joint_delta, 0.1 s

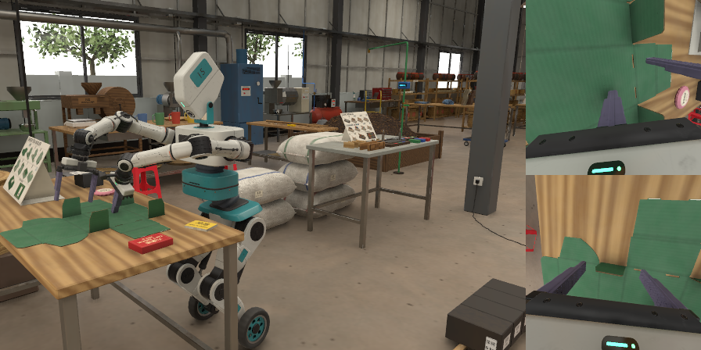R joints 113 12 -125 55 -62 70 -51, 652 -145 74, 23 -2 -97, -97 7 -23, 128. L joints 101 16 -110 76 -53 53 -135, 523 -53 17, -1 -51 -86, -3 -86 51, 0. Torso joints 228. Base. Camera 1410 1633 556, -72 -67 -21, -68 73 0

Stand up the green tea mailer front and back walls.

R477492491509486472536500 L492495495495496497499500 B500500500
